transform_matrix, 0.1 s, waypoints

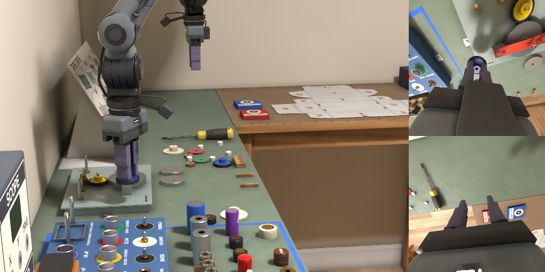R 143 -229 182, 0 0 -100, 1 -100 0, 46. L 329 501 92, 0 0 -100, -49 -87 0, 17. Base. Camera 267 1793 526, -7 -96 -27, -100 8 -2
right matrix: 1.000 0.012 -0.003 0.143 0.012 -1.000 -0.003 -0.229 -0.004 0.003 -1.000 0.182; gripper: 0.046
left matrix: 0.870 -0.494 0.002 0.329 -0.494 -0.870 -0.005 0.501 0.004 0.003 -1.000 0.092; gripper: 0.017
base: 0.000 0.000 0.000

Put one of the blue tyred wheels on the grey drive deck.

right matrix: 1.000 0.001 -0.003 0.144 0.001 -1.000 -0.001 -0.229 -0.003 0.001 -1.000 0.182
left matrix: 0.803 -0.596 -0.005 0.368 -0.596 -0.803 0.000 0.470 -0.004 0.003 -1.000 0.095; gripper: 0.000
